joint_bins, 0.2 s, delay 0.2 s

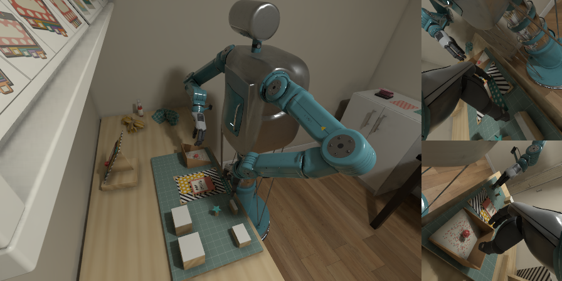R joints 48 39 -78 135 -142 62 172, 299 -25 932, 31 2 -95, -5 100 1, 50, tips 15 14 124, 21 79 125, 4 79 125. L joints 36 91 -83 136 71 -20 -53, 233 261 888, 23 1 -97, -3 100 0, 61, tips 15 6 124, 15 -95 126, 6 -44 66. Torso joints 369. Base. Camera 491 807 1550, -25 -77 -59, -96 29 3

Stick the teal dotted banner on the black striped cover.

128 128 128 128 128 128 128 134 128 128 128 128 128 128 128 128 128 123 99 132 123 104 108 156 122 128 128 128 128 128 128 128 128 128 128 128 128 128
